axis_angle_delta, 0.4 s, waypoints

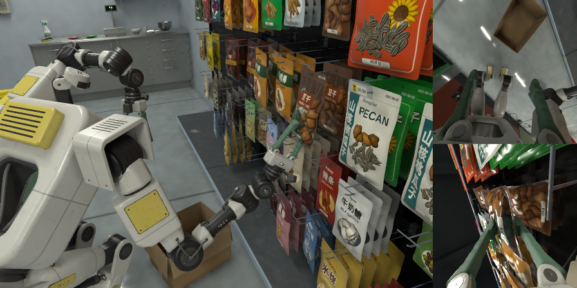R 581 -717 918, 39 -40 83, 58 -59 -56, 37. L 464 -65 821, -13 0 -99, 0 -100 0, 124. Camera -396 -939 1334, 78 45 -43, 47 -88 -6

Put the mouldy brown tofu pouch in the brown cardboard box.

right position: -2.7 2.7 1.1; rotation: -0.73 -0.69 0.00 6.2; gripper: 1.8
left position: 0.0 0.0 0.0; rotation: 0.15 -0.99 0.00 1.1
